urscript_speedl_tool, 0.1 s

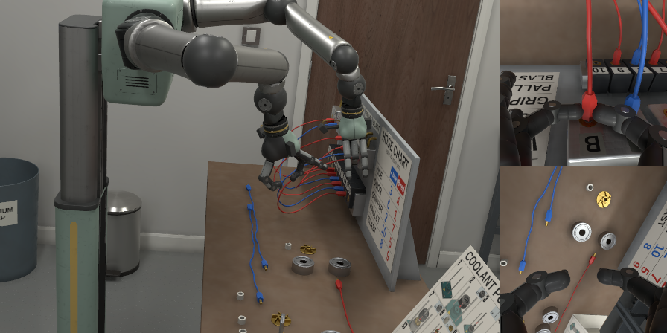R 144 576 1477, 27 95 15, 80 -31 51, 26, tips 0 -23 129, 23 101 131, 0 21 130, -23 103 129. L 354 599 1760, 18 98 10, -1 -10 99, 8, tips 0 18 129, 23 -79 145, 0 -8 129, -23 -78 145. Base. Camera 818, 3 34 94, 100 -9 0

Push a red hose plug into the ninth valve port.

speedl(in_tool([0.000, 0.000, 0.000, 0.00, 0.00, 0.00]), a=5) # right
rq_move(203) # right
set_thumb([0.000, 0.000, 0.000]) # right
set_index([0.000, 0.000, 0.000]) # right
set_middle([0.000, 0.000, 0.000]) # right
set_ring([0.000, 0.000, 0.000]) # right
speedl(in_tool([-0.004, 0.006, 0.014, 0.00, 0.00, 0.00]), a=5) # left
rq_move(255) # left
set_thumb([0.000, 0.000, 0.000]) # left
set_index([0.000, 0.000, 0.000]) # left
set_middle([0.000, 0.000, 0.000]) # left
set_ring([0.000, 0.000, 0.000]) # left
set_base([0.000, 0.000, 0.00])
